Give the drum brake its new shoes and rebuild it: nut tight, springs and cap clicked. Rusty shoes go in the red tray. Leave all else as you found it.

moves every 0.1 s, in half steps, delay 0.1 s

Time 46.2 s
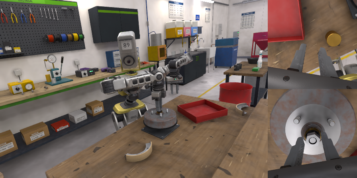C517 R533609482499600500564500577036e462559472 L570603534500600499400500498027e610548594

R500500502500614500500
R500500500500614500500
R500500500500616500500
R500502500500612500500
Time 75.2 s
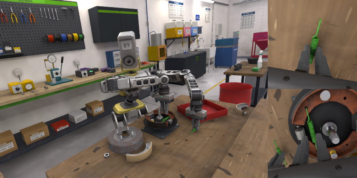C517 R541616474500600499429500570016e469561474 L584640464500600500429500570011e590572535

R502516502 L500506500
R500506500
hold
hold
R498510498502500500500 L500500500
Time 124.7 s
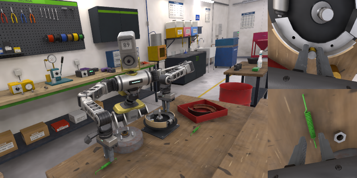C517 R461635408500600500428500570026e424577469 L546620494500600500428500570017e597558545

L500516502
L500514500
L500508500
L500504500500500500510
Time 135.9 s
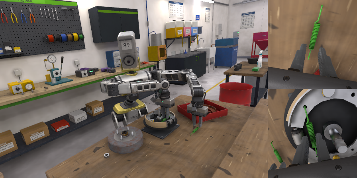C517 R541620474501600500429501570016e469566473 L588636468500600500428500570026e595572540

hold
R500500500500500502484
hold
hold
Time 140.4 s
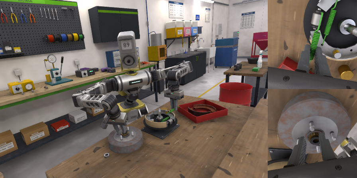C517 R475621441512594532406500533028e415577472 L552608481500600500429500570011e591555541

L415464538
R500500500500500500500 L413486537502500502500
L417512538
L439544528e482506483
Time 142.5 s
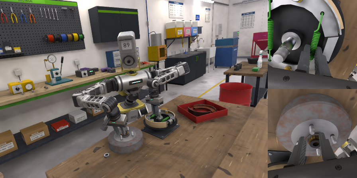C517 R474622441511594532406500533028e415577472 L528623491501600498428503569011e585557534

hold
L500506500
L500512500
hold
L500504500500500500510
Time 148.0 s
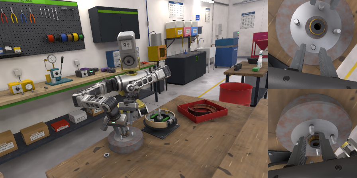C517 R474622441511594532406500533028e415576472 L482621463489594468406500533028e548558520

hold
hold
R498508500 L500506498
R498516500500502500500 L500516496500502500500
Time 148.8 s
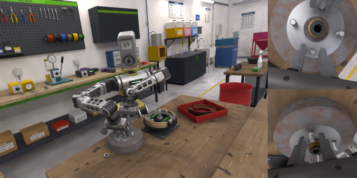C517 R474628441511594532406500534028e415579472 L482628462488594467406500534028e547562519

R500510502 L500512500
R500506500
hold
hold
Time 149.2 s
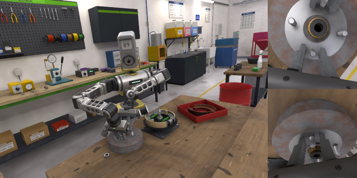C517 R474630441511594532406500534028e415580472 L482630462488594467406500533028e547563518

R500498500500500500472 L500500500500500498472
hold
hold
R500500500
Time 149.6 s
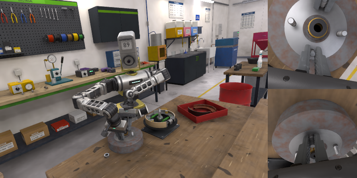C517 R474630441511594532406500534011e415580472 L482630462489594467406500534011e547563518

R500498500 L502500500500500500500
R500494500 L502494500
R500486500 L502488500
R500478500 L502478500
R500470502 L502470500
R500468502 L502468500
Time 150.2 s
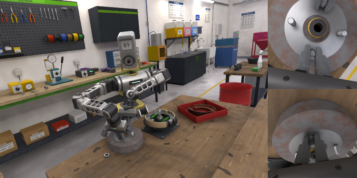C517 R474629441512594533406500534011e414579472 L482628462488594468406500534011e547562519

R500466500 L502466502
R500474500
hold
hold
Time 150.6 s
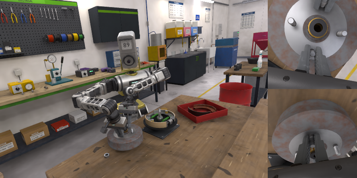C517 R474625441512594532406500534011e415578472 L482624462488594468406500534011e548560519

hold
hold
R500480502 L500482504
R500468502 L500470504
R500450502 L502450504
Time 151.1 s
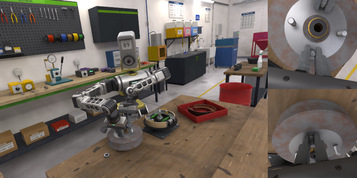C517 R474623441511594532406500534011e415577472 L482623462489594468406500534011e548559519

R500436502 L502436504e498470508
R500420502 L502422502e498462512
R504414504 L504416504e500462512
R522418513498496500500e520462497 L520418515498496500500e516458516
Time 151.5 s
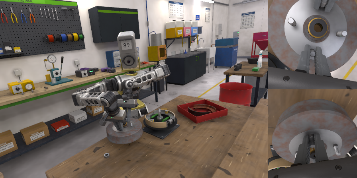C517 R474610441511594533406500534011e417572472 L482610462488594468406500534011e547553521

R541428521500492500500e530456495 L537430525500494500500e533460519
R559446530500490500500e538460493 L553446534500490500500e549464523
R569460534498488500500e544460495 L561460540500488500500e559468526
R573466538500486500500e548466495 L565468542500488500500e561472530
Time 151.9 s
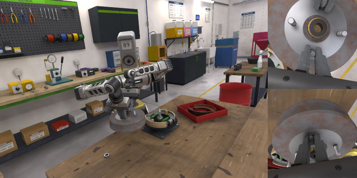C517 R484598446510594533404500528011e425563470 L491598467491594467404500528011e558545526

R573466538498486500500e554474496 L565466542500488500500e559474534
R573468538498486500500e558480496 L565468542500488500500e559478536
R575470538500486500500e562482498 L565470542500488500500e557480538
R575476538500486500500e564484500 L567478542500488500500e557484540
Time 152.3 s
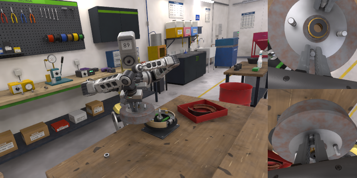C517 R500593454506594534402500518011e438559470 L505593476493594466402500519011e571540534

R575484540498488500500e564488502 L567484542500488500500e557488542
R577490540498488500500e566492506 L567492542500486500500e555494542
R577496540498486500500e570494508 L567496542500486500500e553498544
R575498540500486500500e570496512 L565500542500486500500e549502543
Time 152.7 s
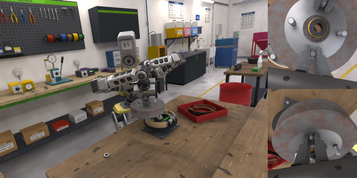C517 R517591462503594534400500509011e453557471 L519591484497594465400500509011e584539543

R571502538500486500500e568498514 L561502538500488500500e547504545
R559512532498490500500e554504514 L551512532500490500500e537506535
R543522523498492500500e538510507 L537524523500492498500e525512523
R524532513e516516500 L520534513e516516508
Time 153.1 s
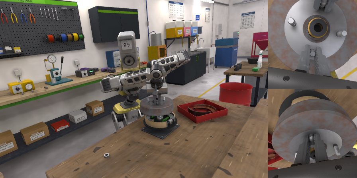C517 R531595470500594534400500500011e465559473 L532594492500594465400500500011e593541551

R508538506e502518496 L508538506502500500500e508516498
R500530502500500500500e496514496 L500530504e502512494
R498518502e494508496 L498518502e500508494
Re496502498 L498506502e498502496
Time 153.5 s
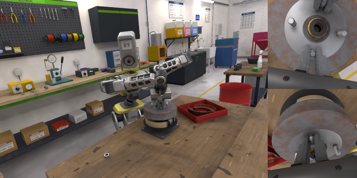C517 R534603471499594535400500499011e465563472 L534603493500594466400500499011e594544550

R498494500 Le498500498
hold
hold
R498498502 L498500502
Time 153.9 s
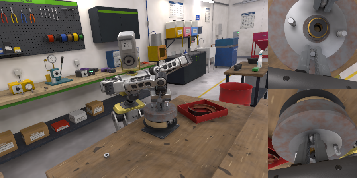C517 R534604471499594535400500499011e465563472 L534604493500594465400500499011e594544550

R496506502 L496508502
R496514502 L496514502
R498518502 L498518502
R498520502 L498522502
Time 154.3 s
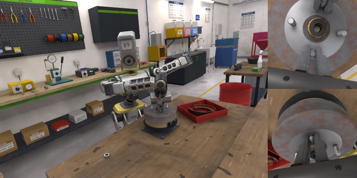C517 R533608471499594535400500499011e465565472 L533608493500594466400500499011e594546549

R498520500 L498520502
R498516502 L498516502e498504496
R498512502 L498514502e498504496
R498508502 L498508502e498504496
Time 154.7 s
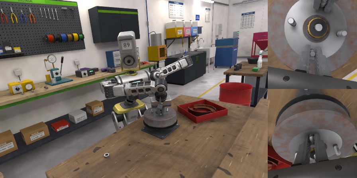C517 R533614471499594535400500499011e464568471 L533614493500594465400500499011e594548548

R500504502 L500506502e496502496
R500498502 Le498500498
hold
R498498502
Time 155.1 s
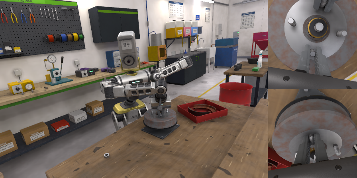C517 R533615471499594534400500499011e464568471 L533615493500594465400500499011e594548547

hold
R498506504500500500517 L498506502502500500517
hold
hold
hold
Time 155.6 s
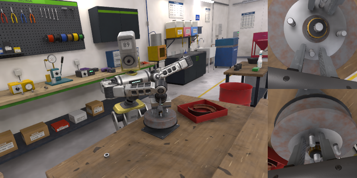C517 R533615471500594535400500498028e464568471 L533615493500594465400500499028e594549547

R498500498 L500500502
R498488498 L500490502
R498470498 L500474500
R496442498 L500448500
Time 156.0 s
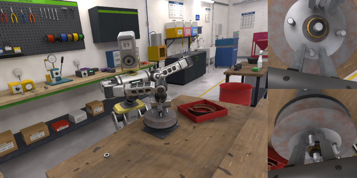C517 R533612471500594534400500499028e464567471 L533613493500594466400500499028e594548548

R488424494498500500500 L502430506
R457446475494500500500e466466499 L513448534508506500500e511476534
R425484454492500500500e432482488 L524480565516512498500
R410516445490500500500 L530514581518514499500
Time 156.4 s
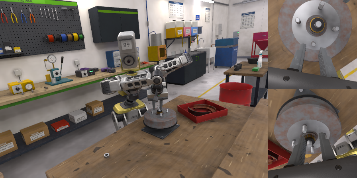C517 R524602466500595531400500499028e456561470 L536602500499596471400500503028e597544555

R408532443488500502516 L531538587520514499540
R410538445488500502500 L531552587522516499540
R412540445488500500500 L532558585522516497540
R410540445488500500500 L532560583522514495500
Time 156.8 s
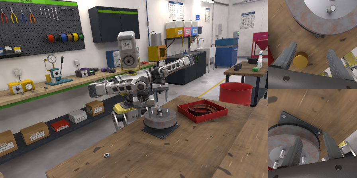C517 R502611452500598521400500499044e438565468 L543614521498599488401500516073e605550564

R410538445488498502500 L530560579520514497500
R412538445488498502500e436510510 L524564565516512496500
R412540447488500500500 L519564549512508496500
R410538445488500500500 L509550528506504498500e506520502
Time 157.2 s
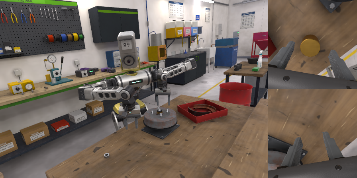C517 R484618441500599513400500498044e422568470 L548627534500600499403500524073e610558569

R410538445490500502500 L504534512502502500500
R412538445490500502500 L502516502
R413540447488500500500
R419546452488500500500
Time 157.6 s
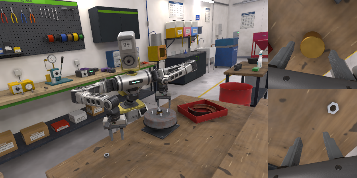C517 R465627429500600505400500498044e411572474 L548631535500600500403500525073e611560569

R431548458490500500500
R457542475
R478532487 L500500500
R494518496498500500500
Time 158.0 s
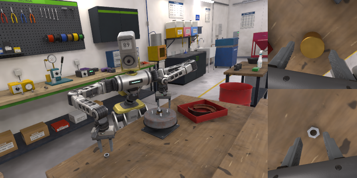C517 R454636423500600501400500498044e406576476 L548631535500600500403500525073e610560569

hold
R500498500
hold
hold
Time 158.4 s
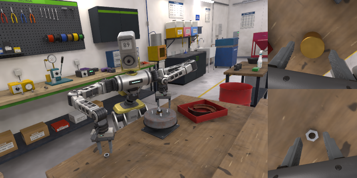C517 R454637423500600500400500498044e406576476 L548631535500600500403500525073e610560569

hold
R502510500500500502500
R502520500
R500524500
R500522500
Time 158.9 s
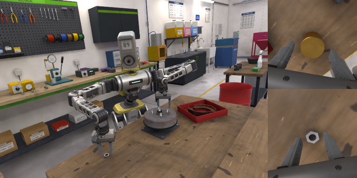C517 R454640423499600500400499498044e407577476 L548631535500600500403500525073e610560569

R500514500
R500506500500500500460
R500502500500500500460
R500500500500500500460
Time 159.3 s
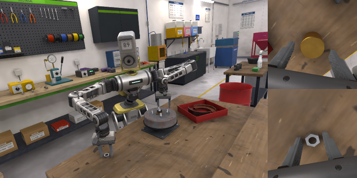C517 R454642423499600500400499498025e407578476 L548631535500600500403500525073e610560569

R500500500500500500490
R500498500500500500490
R500488500500500500490
R502476502500498500500
R518466513500488500500
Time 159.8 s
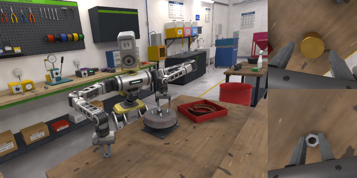C517 R454640423499600500400499498025e407577476 L548631535500600500403500525073e610560569

R539460527500478500500
R563458544500466500500e510478496
R576462556502456500500e518478493
R582464562502452500500e528484487
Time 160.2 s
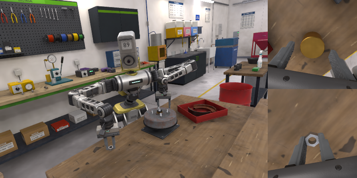C517 R464632430500600499403499478025e409573475 L548631535500600500403500525073e610560569

R584466562502450500500e534486485
R584466560500450500500e543484483
R584464560500452500500e549480483
R584464562502452500500
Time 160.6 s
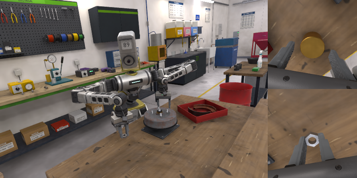C517 R483624444499600500418499443025e418569471 L548631535500600500403500525073e610560569

R584464562502452500500
R584466560500452500500
R584464560500450498500
R584464562502450500500
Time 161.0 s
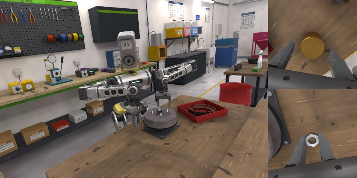C517 R501616458499600500444499417025e433566469 L548631535500600500403500525073e610560569

R582464560502452500500e578472500
R582466560500452500500e580476504
R582466560500452498500e582482508
R576474556500456498500e576486512
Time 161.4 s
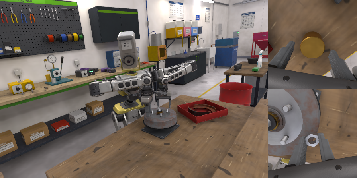C517 R519609471499600500479500402025e451561469 L548631535500600500403500525073e610560569

R567482548500462500500
R549490535500472500500
R531496523500482500500
R514500510
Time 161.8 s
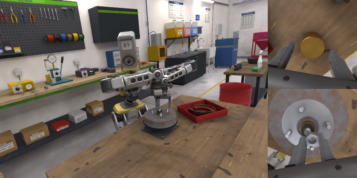C517 R532605481499600500505500400025e463559472 L548631535500600500403500525073e610560569

R504500502500498498500
hold
hold
R498508500
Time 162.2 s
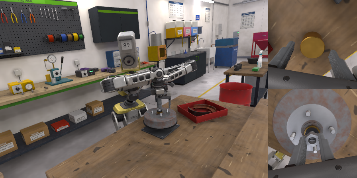C517 R533605482500600500507500400025e463559472 L548631535500600500403500525073e610560569

R496518500
R498522500
R500520500502508500500
R500512500500548500500
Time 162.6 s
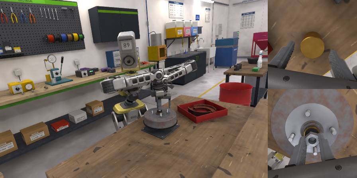C517 R533609482500600500506500400025e462561472 L548631535500600500403500525073e610560569

R500506498500590500500
R500506498500608500500
R500506498500612500500e498482504
R500506498500614500500
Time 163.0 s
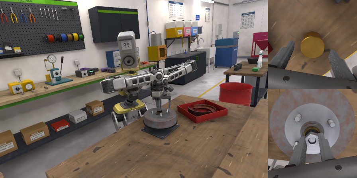C517 R533609482500600500444500417025e462559472 L548631535500600500403500525073e610560569

R500506498500614500500
R500506498500614500500
R500506498500614500500
R500506498500614500500e498480506
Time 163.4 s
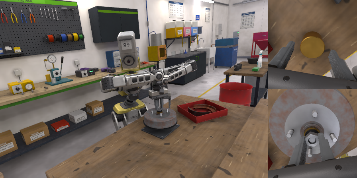C517 R533609482500600500401500487025e462556473 L548631535500600500403500525073e610560569

R500506498500614500500
R500506498500612500500
R498506498500612500500
R498506498500614500500
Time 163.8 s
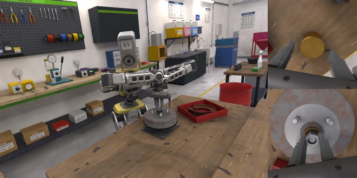C517 R533609482500600500424500565025e462552474 L548631535500600500403500525073e610560569

R498506498500614500500e500478510
R498506498500614500500
R498506498500614500500
R498506500500614500500
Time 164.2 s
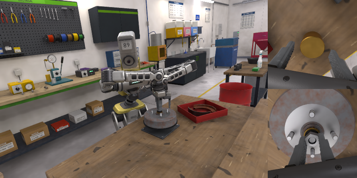C517 R533609482500600500499500600025e462547477 L548631535500600500403500525073e610560569

R498506500500612500500e504474514
R498506500500612500500
R498506500500614500500
R498506500500614500500
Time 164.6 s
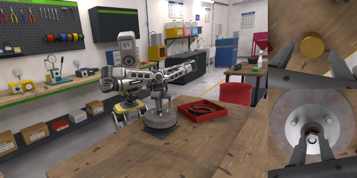C517 R533609482500600500574500567025e462542480 L548631535500600500403500525073e610560569

R498506500500614500500
R498506500500614502500
R498506500500612502500e509470524
R498506500500612500500
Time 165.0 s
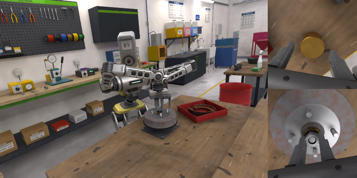C517 R533609482500600500599500488025e463536484 L548631535500600500403500525073e610560569

R498506500500614502500
R498506500500614502500
R500506500500606500500
R500506500500568502500
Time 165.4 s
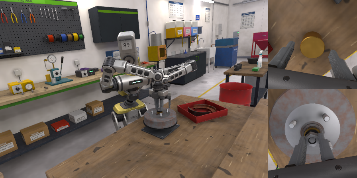C517 R533609482500600500558500418025e465530489 L548631535500600500403500525073e610560569

R500506500500528502511
hold
R500506500500502500500
hold
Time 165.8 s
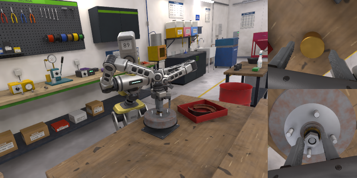C517 R533610482500600500539501408036e466530490 L548631535500600500403500525073e610560569

R500498500500492500500
R500498500500452500500
R500500500500408500500
R500500500500388500500
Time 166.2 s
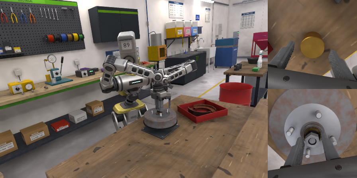C517 R533610482500600500560500420036e465532487 L548631535500600500403500525073e610560569

R500500500500386500500
R500500500500386500500
R500500500500386500500e495524480
R500500500500386500500
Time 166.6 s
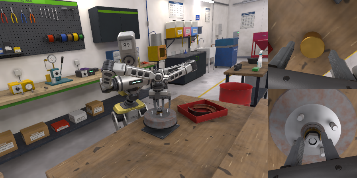C517 R533610482500600500600500494036e463538482 L548631535500600500403500525073e610560569

R500500500500384500500
R500500500500384500500
R500498500500386500500
R500498500500386500500e498520488
